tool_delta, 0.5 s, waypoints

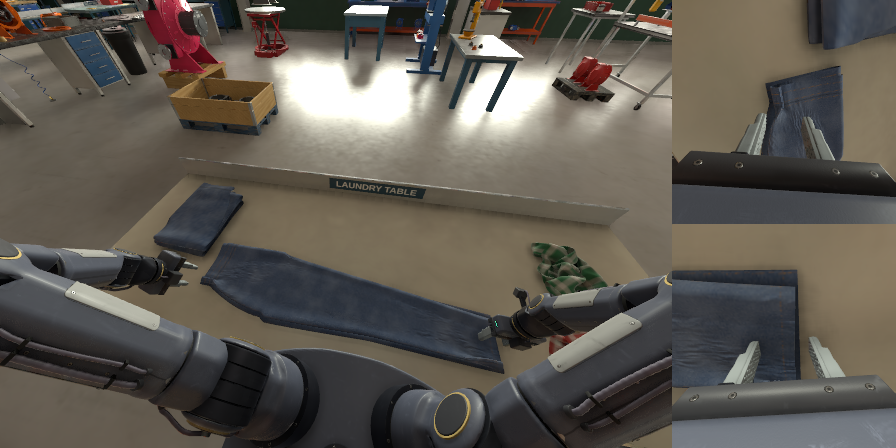R 475 733 183, -7 100 2, 98 7 -20, 60. L -468 639 346, 8 91 41, 43 -41 81, 44. Base. Head 11 49. Camera 1582, 0 75 66, 100 0 0

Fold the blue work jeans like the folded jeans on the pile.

R500500507 L500500500
